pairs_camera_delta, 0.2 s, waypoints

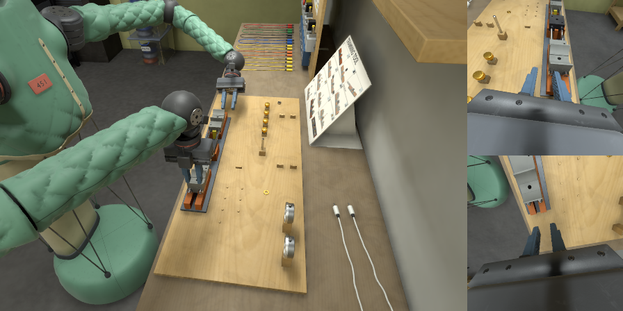R -105 59 770, 3 74 67, 99 7 -13, 21. L -22 -195 1164, -12 95 -29, -96 -4 26, 30. Base. Camera 720, -3 -74 -67

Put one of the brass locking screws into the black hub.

R: position x=+0 y=+1 z=+0 | L: position x=+34 y=+7 z=-7 rotation rx=+14.1 ry=+10.7 rz=-3.6 grip=+2 | base forward=+0 left=+0 turn_left=+0.0
